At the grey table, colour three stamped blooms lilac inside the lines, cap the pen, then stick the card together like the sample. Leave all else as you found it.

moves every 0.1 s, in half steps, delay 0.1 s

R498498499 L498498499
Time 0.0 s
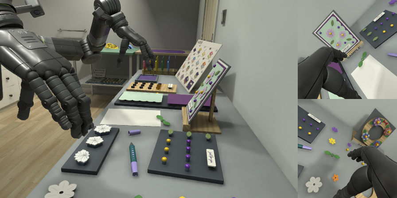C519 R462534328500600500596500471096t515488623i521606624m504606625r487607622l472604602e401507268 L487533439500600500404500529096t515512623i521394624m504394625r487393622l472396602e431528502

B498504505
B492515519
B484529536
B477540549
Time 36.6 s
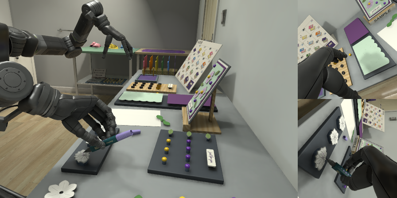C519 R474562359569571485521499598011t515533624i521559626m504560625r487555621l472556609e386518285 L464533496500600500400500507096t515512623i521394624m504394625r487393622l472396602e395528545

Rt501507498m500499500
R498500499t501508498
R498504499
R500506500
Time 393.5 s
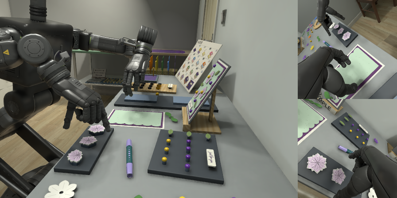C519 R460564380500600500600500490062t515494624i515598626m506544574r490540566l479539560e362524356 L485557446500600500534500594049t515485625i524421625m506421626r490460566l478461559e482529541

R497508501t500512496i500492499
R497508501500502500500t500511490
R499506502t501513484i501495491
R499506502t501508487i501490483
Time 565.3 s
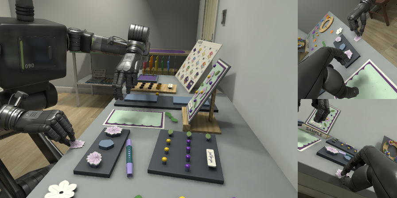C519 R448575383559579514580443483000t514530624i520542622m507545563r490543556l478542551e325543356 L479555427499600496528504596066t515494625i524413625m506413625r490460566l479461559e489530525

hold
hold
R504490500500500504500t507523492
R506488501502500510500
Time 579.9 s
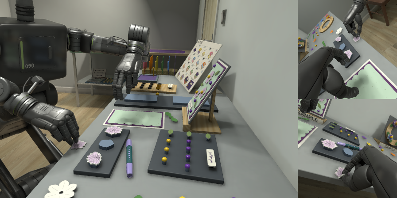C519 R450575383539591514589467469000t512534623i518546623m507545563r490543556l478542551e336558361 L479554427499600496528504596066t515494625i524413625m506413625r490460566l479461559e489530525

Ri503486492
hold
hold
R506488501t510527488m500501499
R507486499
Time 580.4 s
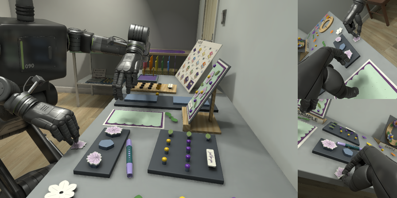C519 R450575383539591514589467469000t512534623i518546622m507545563r490543556l478542551e336558361 L479554427499600496528504596066t515494625i524413625m506413625r490460566l479461559e489530525

R509484500
Ri503487493
hold
hold
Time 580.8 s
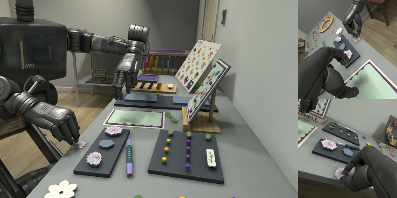C519 R450575382538591514589467469000t512533623i518545622m507546562r490543556l478542551e336558361 L479554427499600496528504596066t515494625i524413625m506413625r490460566l479461559e489530525

R507484499t511529488i502488494
hold
R507482499
hold
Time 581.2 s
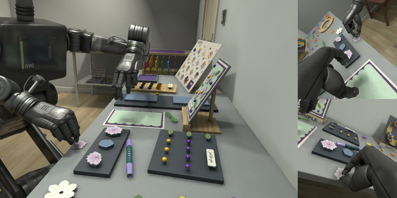C519 R450575382538591514589467469000t513533624i519546623m507546562r490543556l478542551e336557360 L479554427499600496528504596066t515494625i524413625m506413625r490460566l479461559e489530525

Rt511530487
R506484501
hold
hold
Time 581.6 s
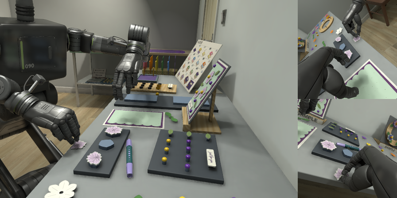C519 R451574382539591514589467469000t513534624i519542621m507546562r490543556l478542551e337557360 L479554427499600496528504596066t515494625i524413625m506413625r490460566l479461559e489530525

Rt504526490i502487493
Ri502485492m500499501
R507486499t505526490i503483491
Rt506527489i503482490
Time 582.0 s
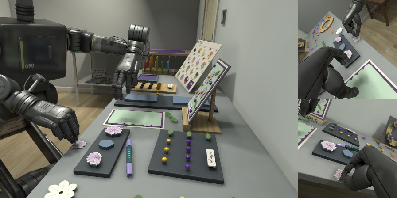C519 R450574383539591514589467469000t512535623i519542622m507545563r490543556l478542551e337557360 L479554427499600496528504596066t515494625i524413625m506413625r490460566l479461559e489530525

R505486498
R505486498t507529488m500500499
hold
hold
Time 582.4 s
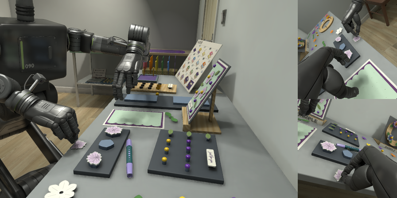C519 R451574383539591514589467469000t511535623i519540621m507545563r490543556l478542551e337557360 L479554427499600496528504596066t515494625i524413625m506413625r490460566l479461559e489530525

R503492499
R499496502497500496500t507521492i502488493
R494498503496500491500t503507498i501496498
R491498509495500484500t500498500i500501500
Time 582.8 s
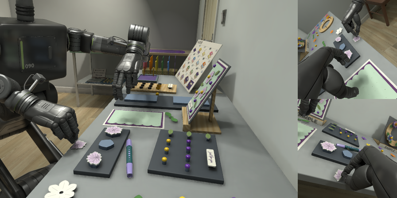C519 R450574383540591513589466469000t511537623i519541622m507545562r490543556l478542551e336558361 L479554427499600496528504596066t515494625i524413625m506413625r490460566l479461559e489530525

R493498510494500481500t500497500
R497498510494498481500t500496500i498503501
R498500508493498483500t501496501i499503502e481510510
R499502506494500486500t503493501i499510502m500500502r500499501l500499501e483512511
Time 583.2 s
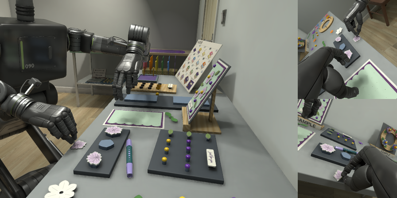C519 R450573383551585510583453471000t509534623i519541621m507545562r490543556l478542551e330560363 L479555427499600496528504596066t515494625i524413625m506413625r490460566l479461559e489530525

R499504506494500486500t506489501i497521502m500499506r500500503l501499504
R498506508496500487500t508489502i497523502m500500507r500499504l500499503
R498508508497498489500t509489502i497514502m500500506r500499503l501498504
R497508510499498493500t511490502i499503501m500500502r500497504l501498503
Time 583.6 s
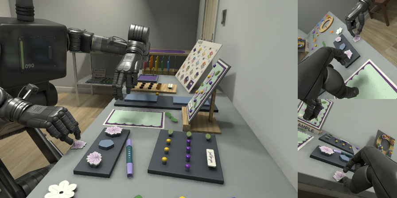C519 R449574382559580506578444472007t509530622i516562624m507544568r490542560l478540554e327562366 L479554426499600496528504596066t515494625i524413625m506413625r490460566l479461559e489530525

R499510511t512490503i500498501m499500502r500498504l501499503
R503508513t513491502m499500502
Rt514493502r500500502l500500502
Rt516496501m500500502r500500502
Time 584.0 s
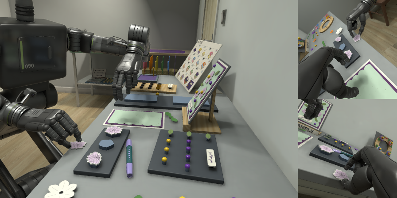C519 R449575382561579505577443473016t509522624i516562626m506544571r490540564l479539558e326563367 L479555426499600496529504596066t515494625i524413625m506413625r490460566l479461559e489530525

Rt516499501m500500502r500500502l500500502
Rt517501501
Rt517503500m500500502
Rt517504500
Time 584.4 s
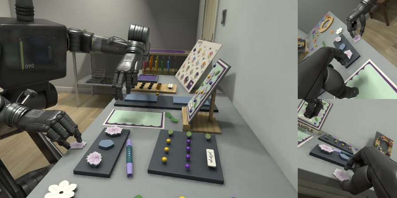C519 R449575382561579505577442473018t512520625i516562626m506544573r490540566l478539560e326563367 L479554426499600496528504596066t515494625i524413625m506413625r490460566l479461559e489530525

Rt517505499
R499500515t516506499
R494504512t516506499
R489506512501500498500t514505499
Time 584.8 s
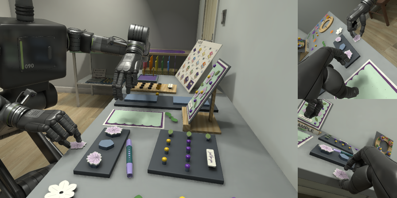C519 R448576382561579505577443473011t517526624i516562626m506544574r490540566l478539560e324563367 L479554426499600496528504596066t515494625i524413625m506413625r490460566l479461559e489530525

R488506514500500496500
R490506515t510500500
R494506515500498496500t508497500
R499502515500498496500t507494501
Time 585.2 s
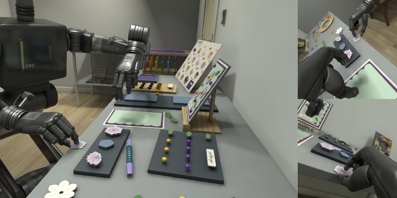C519 R447578382562578505576441473005t520533623i516562626m506544574r490540566l478539560e322564369 L479555427499600496528504596066t515494625i524413625m506413625r490460566l479461559e489530525

R503500513500500496500t506493501
R504496505500500496500t493497501
R502494501499500497500t489501500
R502492501t490503500
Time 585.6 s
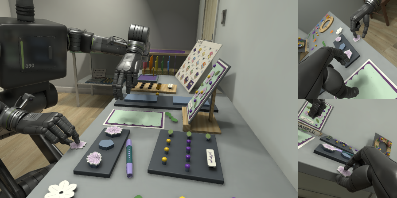C519 R447578384565576505574439474011t523526625i516562626m506544574r490540566l478539560e322566370 L479554427499600496528504596066t515494625i524413625m506413625r490460566l479461559e489530525

R501494503t495505500
hold
hold
Rt500503500
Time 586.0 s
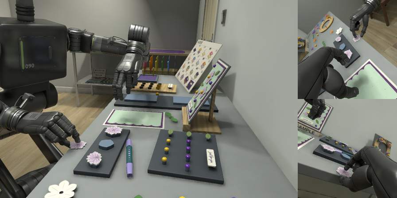C519 R447577384565576505574438474008t515530625i516562626m506544574r490540566l478539560e322566370 L479554427499600496529504596066t515494625i524413625m506413625r490460566l479461559e489530525

Rt500503499
R499494502
R502492501t499504499
R504488502500500504500t499503499
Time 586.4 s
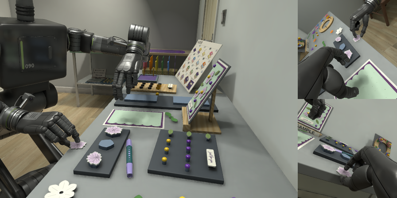C519 R447577384565576505574438474007t515531625i516562626m506544574r490540566l478539560e322566370 L479554427499600496528504596066t515494625i524413625m506413625r490460566l479461559e489530525

R504488500503500508500
R505488498503500511500t500505499
R506490497504500513500
R509492496505500516500t499506499
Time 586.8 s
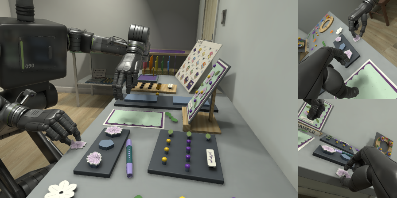C519 R448575383560580506578443473008t515530625i516562626m506544574r490540566l478539560e326562366 L479554427499600496528504596066t515494625i524413625m506413625r490460566l479461559e489530525

R510496498506500519500t500505499
R510498498506500519500
R508498497505500516500
Rt500507498
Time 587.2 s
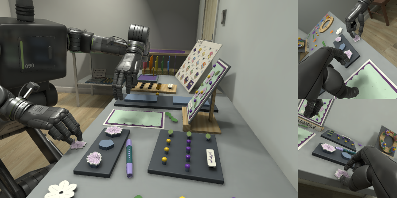C519 R450575383550586510584455471008t515530625i516562626m506544574r490540566l478539560e331558362 L479554427499600496528504596066t515494625i524413625m506413625r490460566l479461559e489530525

R504498500501500503500
hold
R502498501t500509498
hold
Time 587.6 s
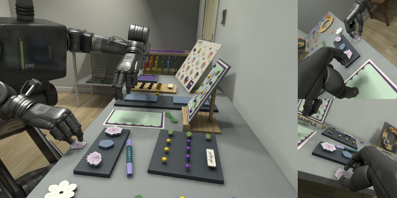C519 R450575383547588511586458470008t515529625i516562626m506544574r490540566l478539560e332558362 L479554427499600496528504596066t515494625i524413625m506413625r490460566l479461559e489530525

Rt500510498
R504498500
R506498501t500510498e506498497
R506498501t500511497
R507500499t501512497
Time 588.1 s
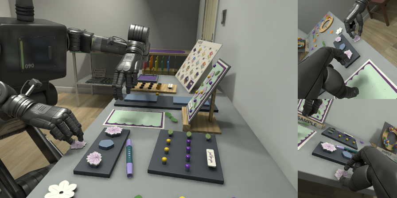C519 R450575383547588511586458470009t514529625i516562626m506544574r490540566l478539560e333557361 L479554427499600496528504596066t515494625i524413625m506413625r490460566l479461559e489530525

R506502501t501513497
R506504501t501514496
Rt501515496
hold
Rt501515496
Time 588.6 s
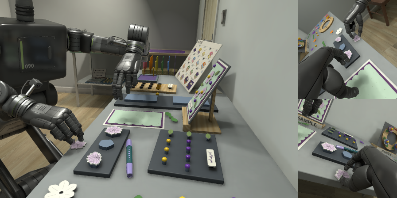C519 R450575383547588511586458470009t514529625i516562626m506544574r490540566l478539560e333558361 L479554427499600496529504596066t515494625i524413625m506413625r490460566l479461559e489530525

Rt502516496
Rt501508498i500495500
Rt501504499i500494500
Rt501503500
Ri501494500
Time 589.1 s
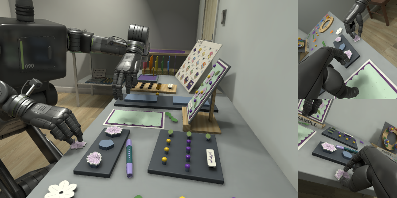C519 R450574383547588511586458470008t514527625i516556626m506544574r490540566l478539560e333558361 L479554427499600496528504596066t515494625i524413625m506413625r490460566l479461559e489530525

R504504500t501504499i501494499
Rt501509498i501495498
Rt501512497i501494497m500500498r500500498l501501498
Rm500500497
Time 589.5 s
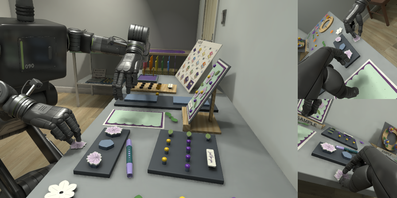C519 R450575383547588511586458470004t515527625i517549624m506544573r490540565l479539559e333557361 L479554427499600496528504596066t515494625i524413625m506413625r490460566l479461559e489530525

Ri500498499m500500497r500500497l501500497
Rm500500498r500501498l500500498
Rm500500498
hold
hold
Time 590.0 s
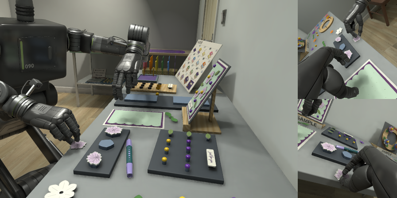C519 R450575383547588511586458470003t515528625i517548623m506544570r490541562l478540556e333557361 L479554427499600496528504596066t515494625i524413625m506413625r490460566l479461559e489530525

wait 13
R504502500501500503500
R502504501503500506500
R500504500503500508500
R499504502503500508500
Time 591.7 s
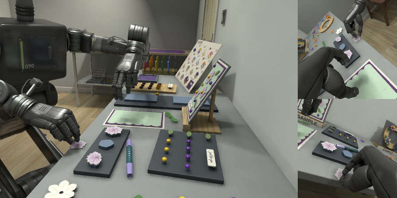C519 R450575383543589513587462470001t515530624i517548623m506544570r490541562l478540556e334557360 L479554427499600496528504596066t515494625i524413625m506413625r490460566l479461559e489530525

R499504502501502507500t500508498
R499502502502502505500
R499502502501500503500t500506499
Rt500506499i501496499r500500499
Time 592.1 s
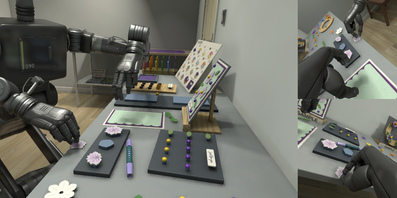C519 R449576383540591513589466469000t516533624i517549624m506544570r490541562l478540556e335556360 L479554427499600496528504596066t515494625i524413625m506413625r490460566l479461559e489530525

Rt500507498i501494498m500500499l501500499
Rt499508498i501493497
Rt499510497i501491496m500500498r500500499
Rt500511497i502491496r500501498l500501499
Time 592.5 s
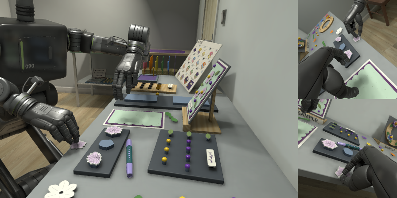C519 R449576383540591513589466469000t516533624i517548623m506544569r490541562l479540556e335556360 L479554427499600496528504596066t515494625i524413625m506413625r490460566l479461559e489530525

Rt500512497i502490496
Rt500513496i502490495m500500499l500501499
Rt500514496i502488495m500500499r500500499l500500499
Rt499516495i502487494m500500498r500500499
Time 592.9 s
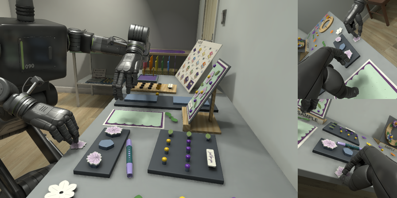C519 R449576383539591513589466469000t516533624i517547623m506544567r490542560l478541554e335556360 L479554427499600496528504596066t515494625i524413625m506413625r490460566l479461559e489530525

R503496504t499517494i502486493r500500498l500500499
R502494505t499518494i503485492r500501498l500500499
R503492506t499519494i503484492m500500499l500501499
R504492509t500521493i503483491m500501499l500501499
